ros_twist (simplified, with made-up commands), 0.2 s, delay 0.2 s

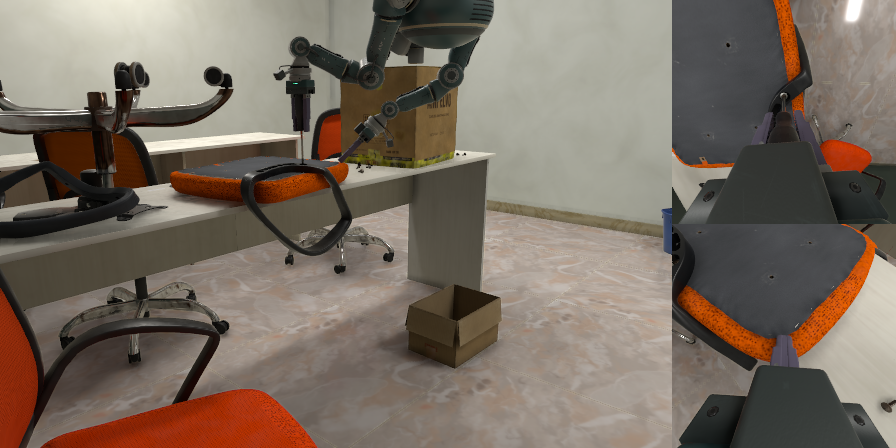R 304 131 832, 46 53 -71, 76 -65 0, 0. L 241 353 955, 0 0 -100, -98 -19 0, 30. Camera -1031 1351 1075, 72 -64 -25, -67 -74 -1

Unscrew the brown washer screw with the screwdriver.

right_twist: {linear: {x: 0.000, y: 0.000, z: 0.000}, angular: {x: 0.00, y: 0.00, z: 0.00}}
right_gripper: {position: 0.000}
left_twist: {linear: {x: -0.004, y: 0.016, z: -0.004}, angular: {x: 0.00, y: 0.00, z: 0.00}}
left_gripper: {position: 0.000}
